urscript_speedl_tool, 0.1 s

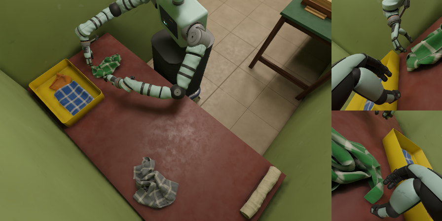R -505 1118 868, 0 100 -1, 2 -1 -100, 46, tips 13 10 104, 18 69 105, 4 69 105. L -347 1081 679, -41 88 21, 78 47 -41, 30, tips 13 -18 104, 18 -61 105, 3 -60 105. Base. Camera 1178, 1 91 40, 100 -1 0

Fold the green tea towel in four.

speedl(in_tool([0.000, 0.000, 0.000, 0.00, 0.00, 0.00]), a=5) # right
rq_move(108) # right
set_thumb([0.000, 0.000, 0.000]) # right
set_index([0.000, 0.000, 0.000]) # right
set_middle([0.000, 0.000, 0.000]) # right
speedl(in_tool([0.000, 0.000, 0.000, 0.00, 0.00, 0.00]), a=5) # left
rq_move(159) # left
set_thumb([0.000, 0.000, 0.000]) # left
set_index([0.000, 0.000, 0.000]) # left
set_middle([0.000, 0.000, 0.000]) # left
set_base([0.000, 0.000, 0.00])
